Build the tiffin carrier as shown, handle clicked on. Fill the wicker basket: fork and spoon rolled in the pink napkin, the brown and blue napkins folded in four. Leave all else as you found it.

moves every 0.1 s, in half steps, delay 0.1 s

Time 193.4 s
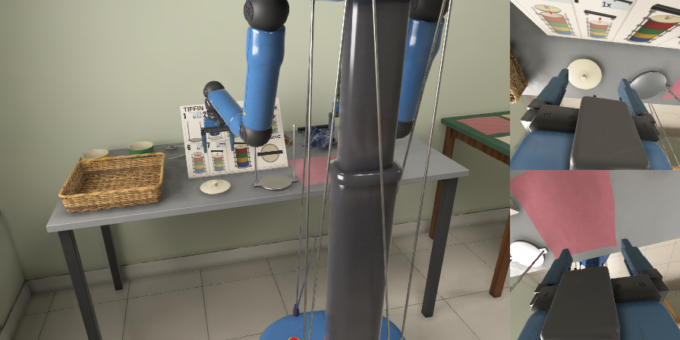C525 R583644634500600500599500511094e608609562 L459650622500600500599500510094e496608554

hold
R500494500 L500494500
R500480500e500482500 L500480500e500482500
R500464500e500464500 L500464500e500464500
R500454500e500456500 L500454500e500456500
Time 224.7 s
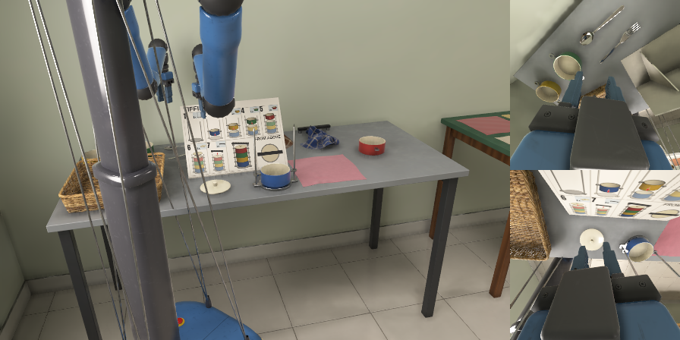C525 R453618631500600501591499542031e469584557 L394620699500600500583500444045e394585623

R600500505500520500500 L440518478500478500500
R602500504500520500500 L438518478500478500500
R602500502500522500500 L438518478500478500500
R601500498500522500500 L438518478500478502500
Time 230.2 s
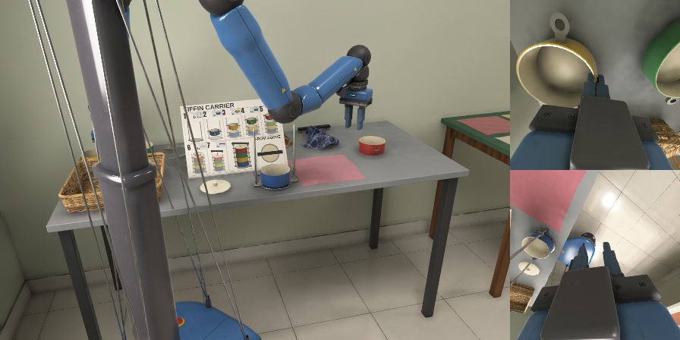C525 R579619583500600500581500442031e517585538 L328674677500600500600500509007e369585616

L502428496
L507418493
L515414489
L532422483498498500500
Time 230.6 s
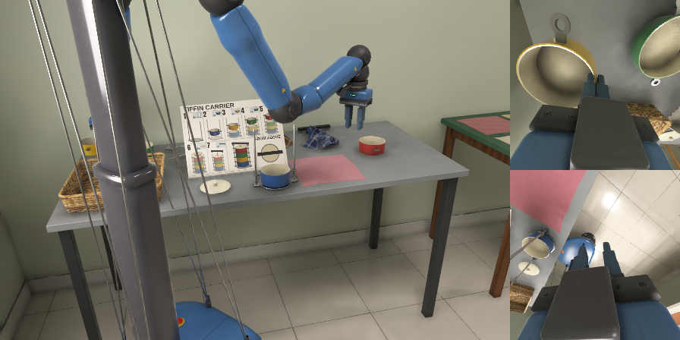C525 R579619583500600500581500442031e517585538 L329658676500600501600500509007e373588610

L548434476498496500500
L565452468500494500500
L574468463500492500500
L580476461498492500500
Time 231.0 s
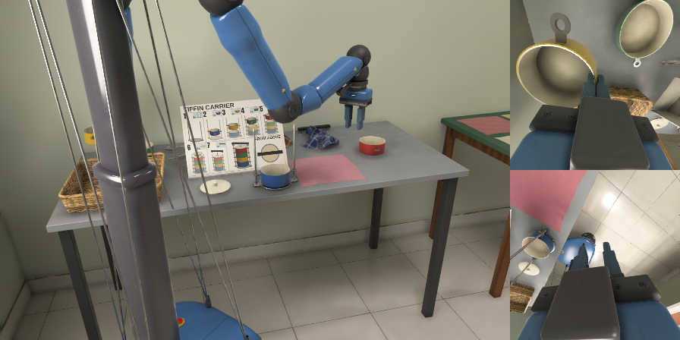C525 R579619583500600500581500442031e517585538 L341645670500600500599500513007e380592602

L580480461498492498500
L580482461500492498500
L580482461500492500500
L580482461500492500500
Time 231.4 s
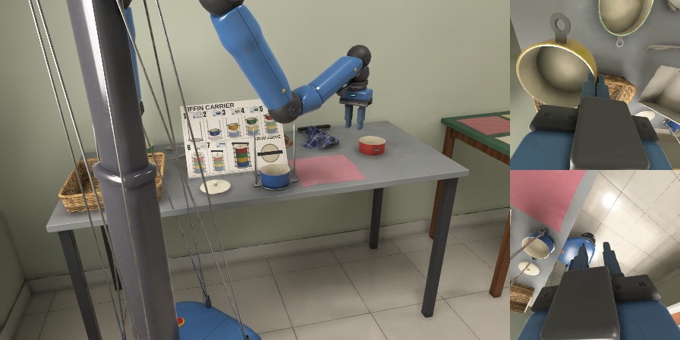C525 R579619583500600500581500442031e517585538 L356641663500600500598500518007e388596591

L580482461500492500500
L580482461500492500500
L580484461500492500500
L580486461500490498500
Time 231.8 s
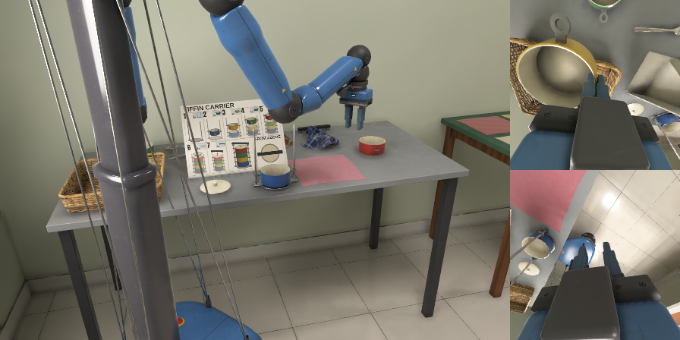C525 R579619583500600500581500442031e517585538 L374637654500600500597500524007e394597579

L580488459498490498500
L580490459498490500500
L580492461500490500500
L582492460500488498500
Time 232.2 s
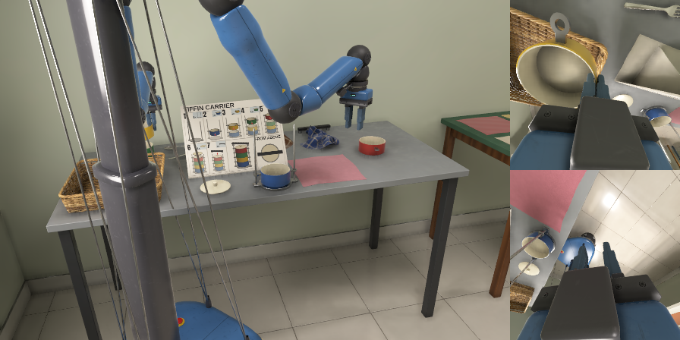C525 R579619583500600500581500442031e517585538 L393634644500600500595500532007e395597569

L582492460500490498500
L582492460500498500500
L580494459500506500500
L580496459498520498500
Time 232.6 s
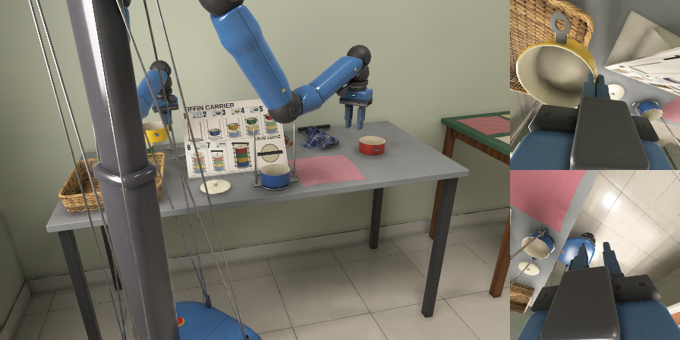C525 R579619583500600500581500442031e517585538 L409632637500600500593500537007e391596562

L582498460498532498500
L582498460500536500500
L582498460500536500500
L584498462498536500500
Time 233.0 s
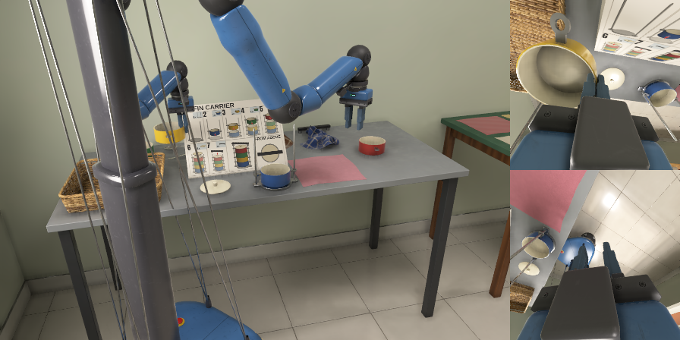C525 R579619583500600500581500442031e517585538 L426632627500600500598500518007e385596563

L584498466498538500500
L575500475500538498500
L562500486500536498500
L553500493498536500500
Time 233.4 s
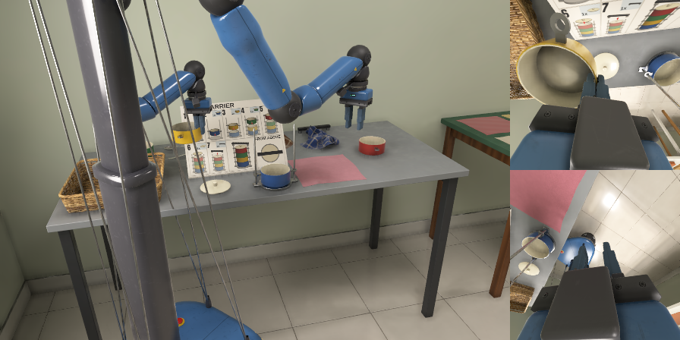C525 R579619583500600500581500442031e517585538 L445631620500600501599500487007e386596570

L549498495498538500500
L549498497500538500500
L548498499500536500500
L548498501500536500500
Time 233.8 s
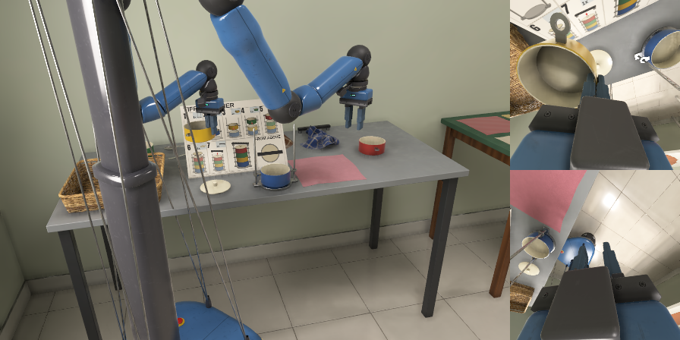C525 R579619583500600500581500442031e517585538 L456631619500600500591500460007e392597575

L548496501500536500500
L548496501500536500500
L546496502500536500500
L546496502502536500500
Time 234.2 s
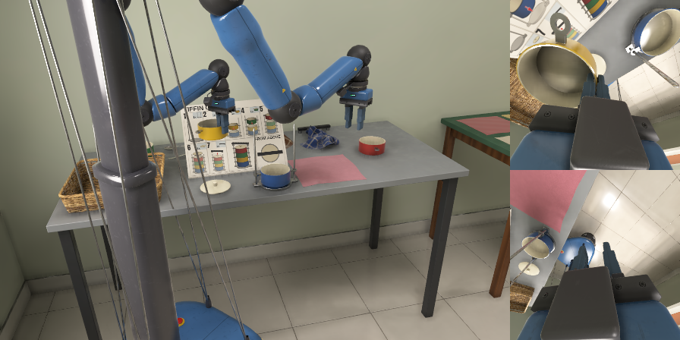C525 R579619583500600500581500442031e517585538 L466631619500600499577500436007e400597580

L548494501502536500500
L552494501500536500500
L558490503500534500500
L572486505500532500500
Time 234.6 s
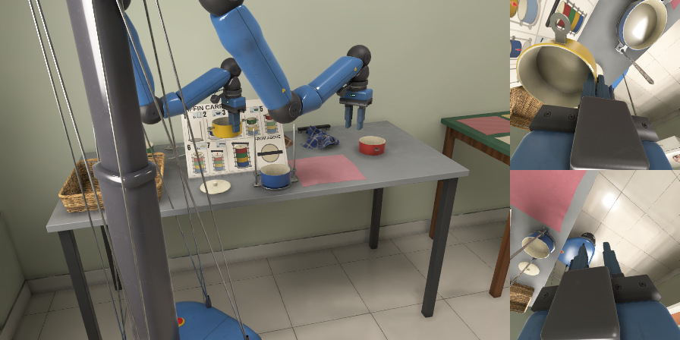C525 R579619583500600500581500442031e517585538 L476630619500600500559500419007e408596585

L582482508500530500500
L588478508500530500500
L586478508500528498500
L578478507502526498500
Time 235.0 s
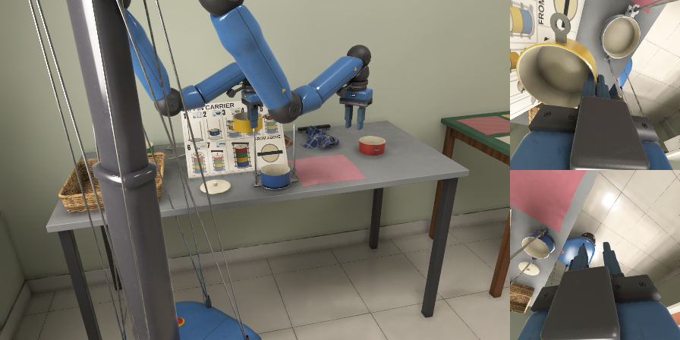C525 R579619583500600500581500442031e517585538 L495626621500600499536499407007e423592590

L566480506502522498500
L550484505500516500500
L532490503500512500500
L516494502
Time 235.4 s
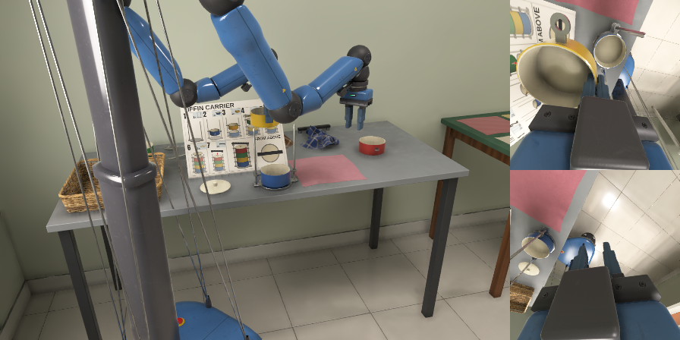C525 R579619583500600500581500442031e517585538 L508623622500600499522500402007e436585594

hold
hold
hold
hold
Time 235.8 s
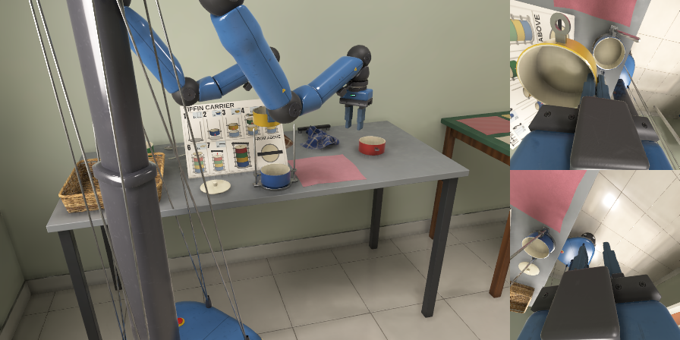C525 R579619583500600500581500442031e517585538 L510623622500600500520500402007e438584594

L501498492
L504500482
L507502473
L507502465
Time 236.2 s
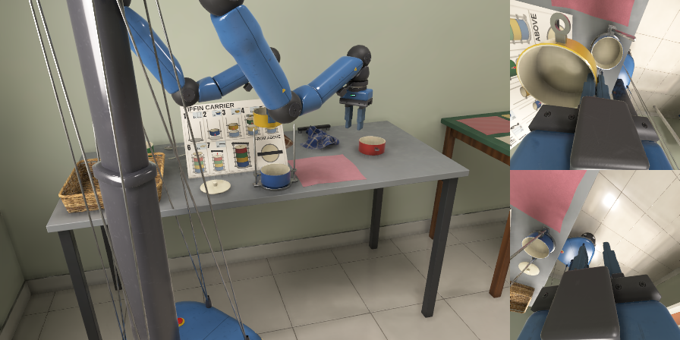C525 R579619583500600500581500442031e517585538 L510623620500600500520500402007e438585594

L508502461
L508502457500498498500
L508502457
L508504457
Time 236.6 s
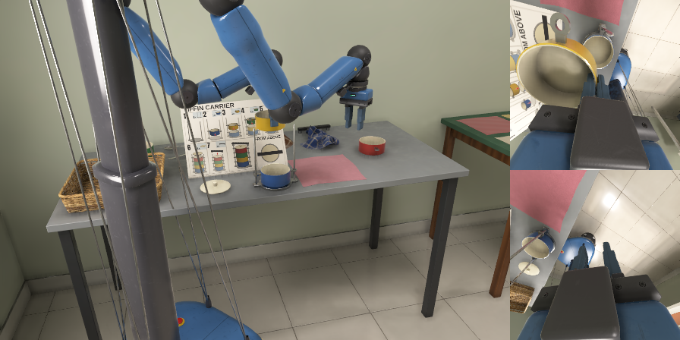C525 R579619583500600500581500442031e517585538 L512624611501600500520500402007e438585590

L508504457500498500500
L508504457
L508502461
L505502466500500498500
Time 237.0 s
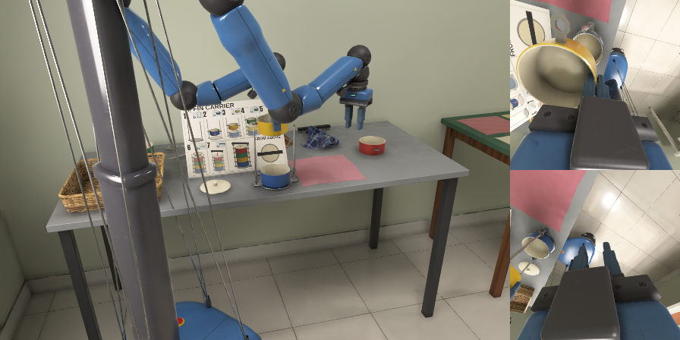C525 R579619583500600500581500442031e517585538 L514625603501600500521499402007e438586587

L504500474
L504500482
L503498490500498500500
hold
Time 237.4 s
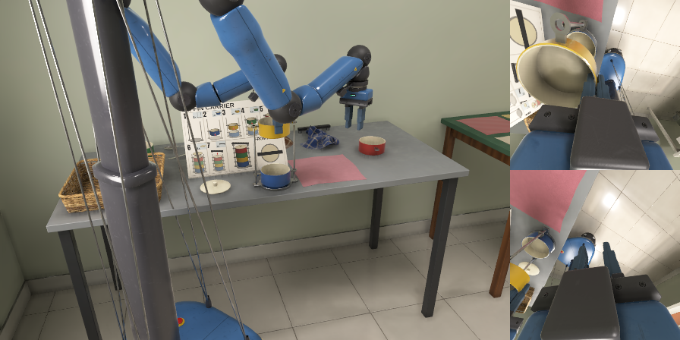C525 R579619583500600500581500442031e517585538 L515625597502600499521499402007e438586585

L500498500500500500500
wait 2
L498502500
L498504500
L498508500
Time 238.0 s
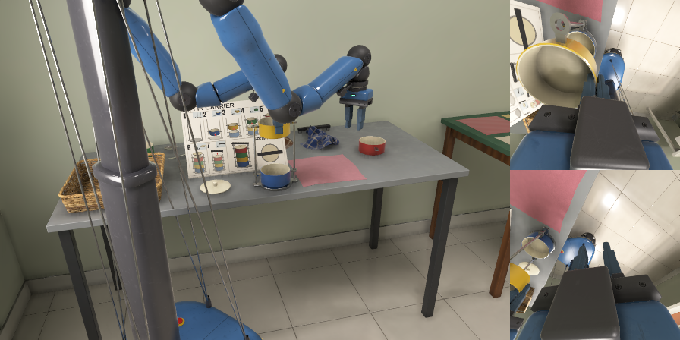C525 R579619583500600500581500442031e517585538 L515625597502600499522499402007e438586585

L500510502
L500512502
L500512500
L498512500
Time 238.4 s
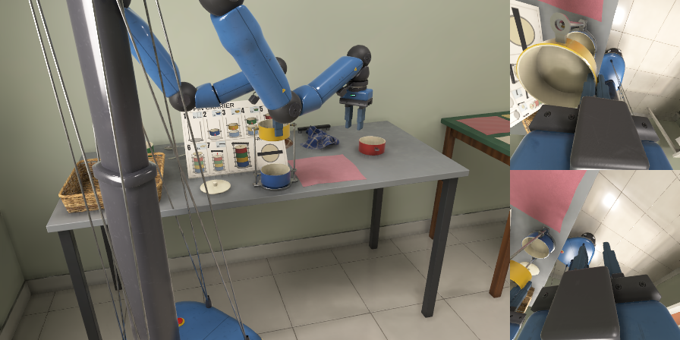C525 R579619583500600500581500442031e517585538 L515628597502600499522499402007e437586585

L498512500
L498512500
L500510500
L500508500
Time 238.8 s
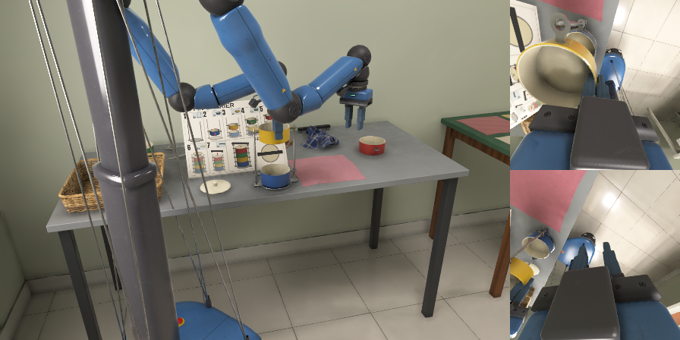C525 R579619583500600500581500442031e517585538 L515631597502600499522499402007e437587584

L500504500
hold
hold
hold
L498508500
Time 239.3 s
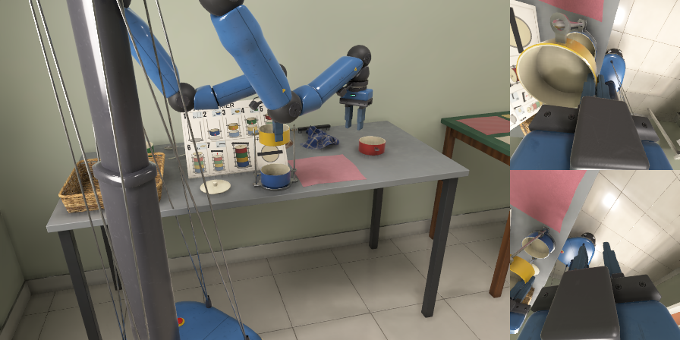C525 R579619583500600500581500442031e517585538 L515632597502600499522499402007e436587584

L498518500
L500528500
L500534498
L498540498
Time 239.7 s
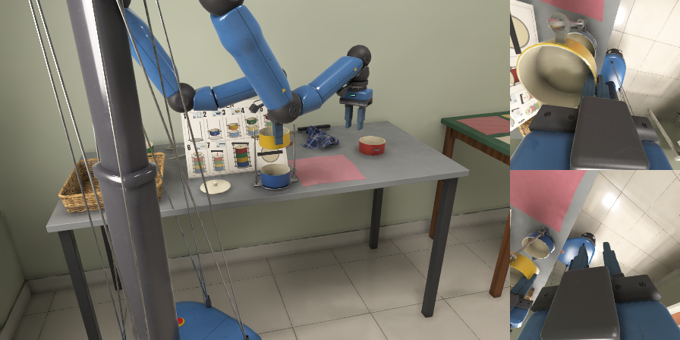C525 R579619583500600500581500442031e517585538 L515635597502600499522499402007e436587584

L498542500
L500544500500500500500
L500544500
L500544500
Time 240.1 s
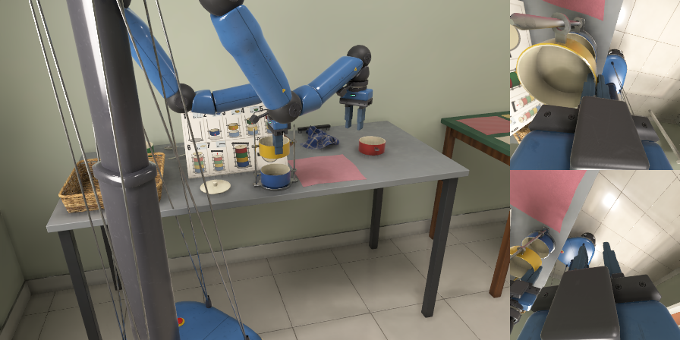C525 R579619583500600500581500442031e517585538 L515646597502600499522499402007e435587584

L500542500
L500534498
L498524498
L498520500
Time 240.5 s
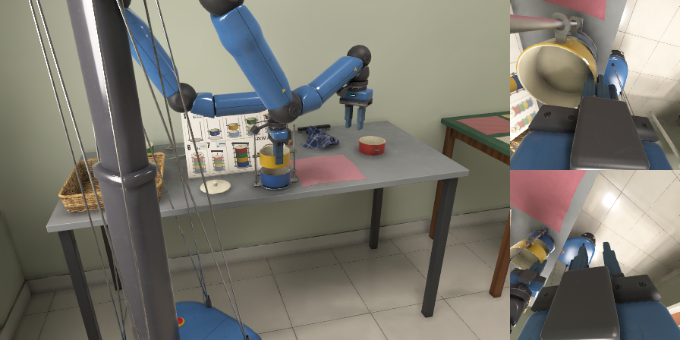C525 R579619583500600500581500442031e517585538 L515655597502600499522498402007e436587584

L500520500
L500516500
L500514500
L500510500
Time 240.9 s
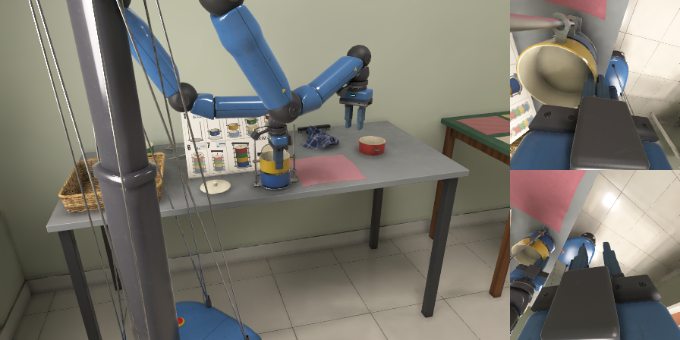C525 R579619583500600500581500442031e517585538 L515660597502600499522498402007e437587584

L500506500
hold
hold
hold
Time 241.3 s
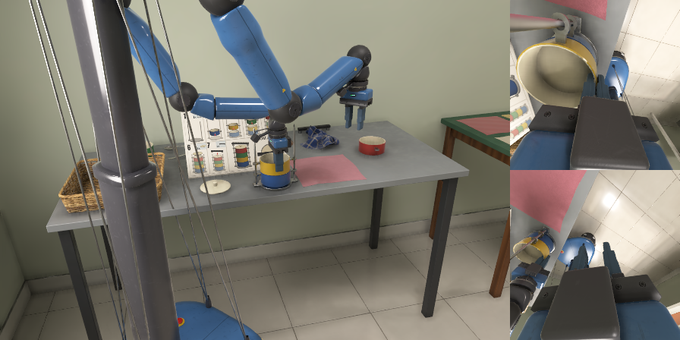C525 R579619583500600500581500442031e517585538 L515662597502600499522499402007e437586584

hold
L500500500
L500502500500500500524
L500502500
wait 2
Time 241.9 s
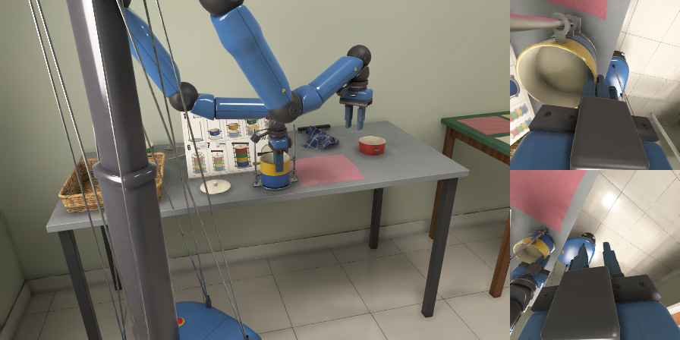C525 R579619583500600500581500442031e517585538 L515662597502600499522499402007e437586585

hold
hold
hold
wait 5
L500480500
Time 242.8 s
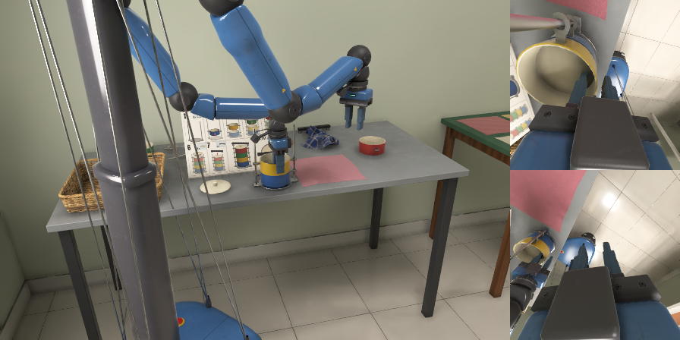C525 R579619583500600500581500442031e517585538 L515662597502600499522498402031e437586585

L500458500
L498438500
L496424498
L486414495500498502500
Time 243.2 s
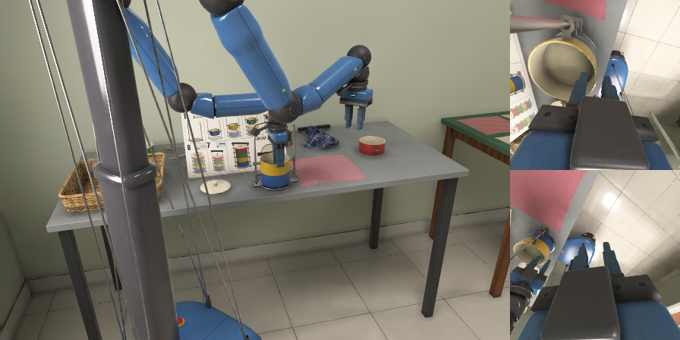C525 R579619583500600500581500442031e517585538 L515654597502600499522498402031e436587584

L473412491
L449422485502494502500
L430440479502490504500
L413462484500484504500
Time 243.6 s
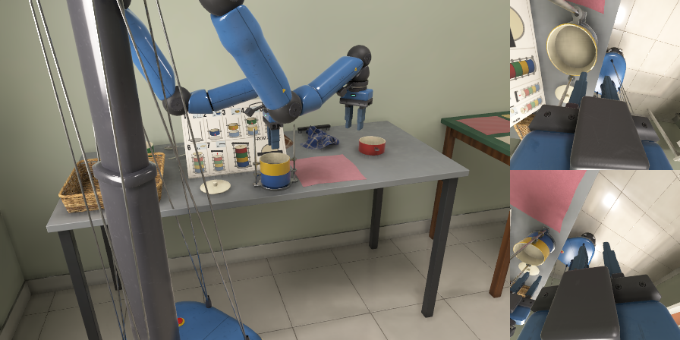C525 R579619583500600500581500442031e517585538 L509636595501600500524499403031e430590583

L404480491500478502500
L398494498500474502500
L397502504500474502500
L402506513500472502500
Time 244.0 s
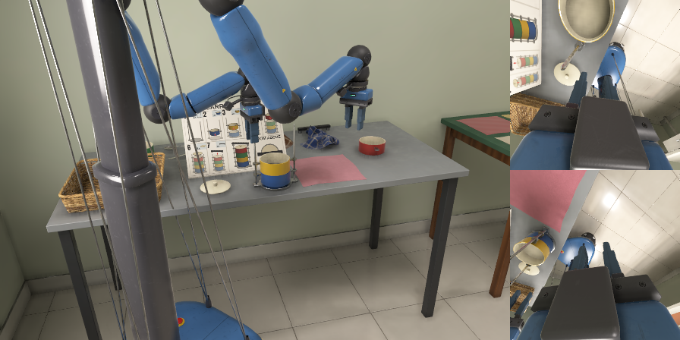C525 R579619582500600500581500442031e517585538 L492630592501600500536500407031e414595581

L405506523500472502500
L412504540500472500500
L417502552500470500500
L420502559500470502500
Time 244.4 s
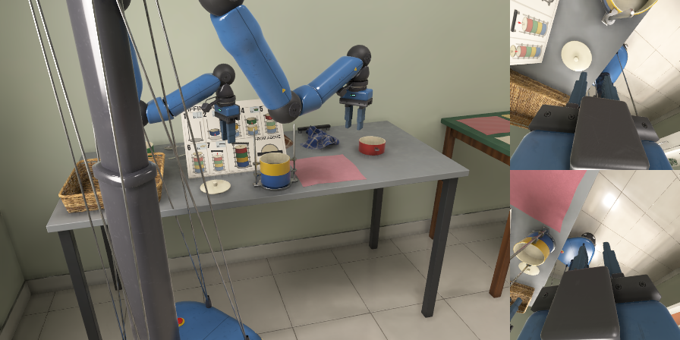C525 R579619583500600500581500442031e517585538 L471631596500600500555500416031e395597578

L422504561502472502500
L422504563502472502500
L422502563502470500500
L422502561502470500500
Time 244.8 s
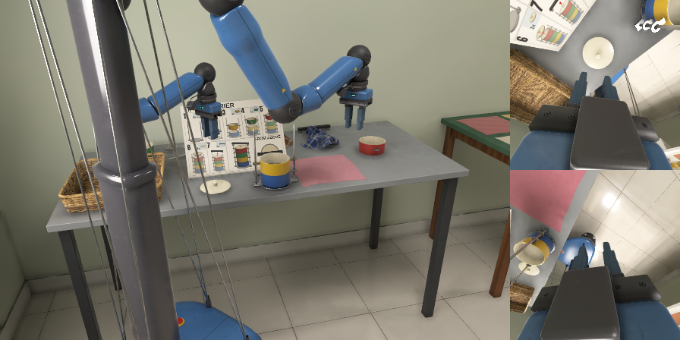C525 R579619583500600500581500442031e517585538 L451632611500600499574500433031e386597572

L420504559500470502510
L416504556500470502500
L414502554502472502500
L413504550502472502500
